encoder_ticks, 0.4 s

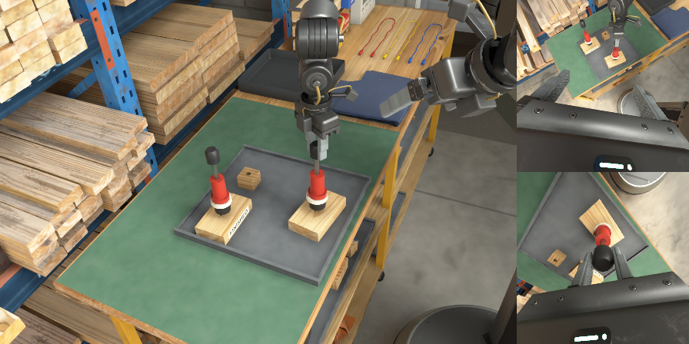R joints 100 29 -113 112 -70 2 146, 481 -210 243, 0 0 -100, -42 91 0, 33. L joints 135 45 -88 144 -53 11 -51, 383 105 560, 36 -58 -73, -93 -28 -24, 110. Torso joints 891. Camera 648 690 982, -2 -75 -66, -99 10 -9
3190,2383,765,3320,1248,2069,3711,33,3578,2562,1043,3682,1449,2171,1463,110,891

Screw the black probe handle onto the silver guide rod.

3189,2382,765,3321,1248,2067,3714,45,3579,2561,1043,3682,1449,2171,1464,110,891
